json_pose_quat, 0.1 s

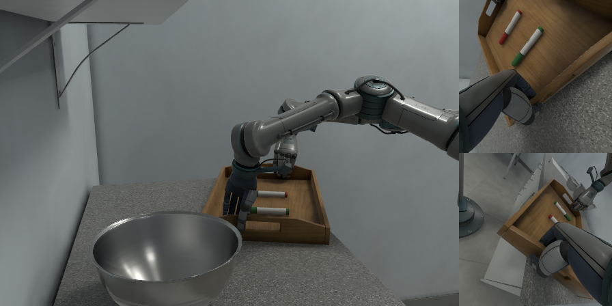R 643 -11 26, 12 0 -99, -45 89 -6, 5, tips 16 42 118, 16 61 122, 4 62 121, -13 62 119, -27 62 108. L 545 446 35, -1 41 -91, -46 81 37, 7, tips 15 -38 120, 16 -59 121, 4 -60 120, -12 -61 120, -27 -63 108. Camera 63 1227 455, 53 -81 -25, -84 -55 0
{"right": {"position": [0.643, -0.011, 0.026], "rotation": [0.059, -0.230, 0.971, -0.015], "gripper": 0.005, "thumb": [0.016, 0.042, 0.118], "index": [0.016, 0.061, 0.122], "middle": [0.004, 0.062, 0.121], "ring": [-0.013, 0.062, 0.119], "little": [-0.027, 0.062, 0.108]}, "left": {"position": [0.545, 0.446, 0.035], "rotation": [0.044, -0.235, 0.949, 0.204], "gripper": 0.007, "thumb": [0.015, -0.038, 0.120], "index": [0.016, -0.059, 0.121], "middle": [0.004, -0.060, 0.120], "ring": [-0.012, -0.061, 0.120], "little": [-0.027, -0.063, 0.108]}}

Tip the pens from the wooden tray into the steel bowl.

{"right": {"position": [0.645, -0.008, 0.032], "rotation": [0.066, -0.228, 0.971, -0.013], "gripper": 0.000, "thumb": [0.021, 0.070, 0.100], "index": [0.020, 0.038, 0.114], "middle": [0.005, 0.054, 0.118], "ring": [-0.011, 0.057, 0.117]}, "left": {"position": [0.544, 0.449, 0.044], "rotation": [0.049, -0.240, 0.947, 0.206], "gripper": 0.000, "thumb": [0.021, -0.071, 0.098], "index": [0.020, -0.038, 0.113], "middle": [0.005, -0.054, 0.118]}}
